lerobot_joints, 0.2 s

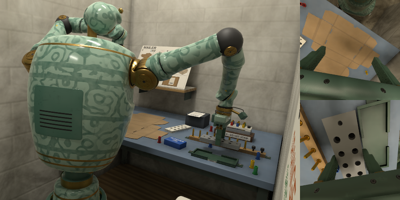R joints 40 123 -71 120 116 -53 -61, 238 -554 860, 0 1 -100, -95 31 0, 56. L joints 140 11 -96 108 157 -97 121, 350 -16 1092, 0 0 -100, 0 100 0, 110. Torso joints 257. Base. Camera -804 -456 1203, 96 21 -18, 23 -97 7
{"right_j1.pos": 40.3, "right_j2.pos": 122.5, "right_j3.pos": -70.9, "right_j4.pos": 119.6, "right_j5.pos": 116.3, "right_j6.pos": -53.2, "right_j7.pos": -60.5, "right_grip.pos": 51, "left_j1.pos": 140.5, "left_j2.pos": 10.9, "left_j3.pos": -96.5, "left_j4.pos": 107.9, "left_j5.pos": 157.0, "left_j6.pos": -96.9, "left_j7.pos": 121.0, "left_grip.pos": 100, "t1.pos": 256.7, "forward.pos": 0.0, "left.pos": 0.0, "turn_left.pos": 0.0}

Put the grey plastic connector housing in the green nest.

{"right_j1.pos": 41.9, "right_j2.pos": 127.5, "right_j3.pos": -77.5, "right_j4.pos": 124.9, "right_j5.pos": 113.2, "right_j6.pos": -48.0, "right_j7.pos": -62.7, "right_grip.pos": 36, "left_j1.pos": 140.5, "left_j2.pos": 10.9, "left_j3.pos": -96.5, "left_j4.pos": 107.9, "left_j5.pos": 157.0, "left_j6.pos": -96.9, "left_j7.pos": 121.0, "left_grip.pos": 100, "t1.pos": 256.8, "forward.pos": 0.0, "left.pos": 0.0, "turn_left.pos": 0.0}
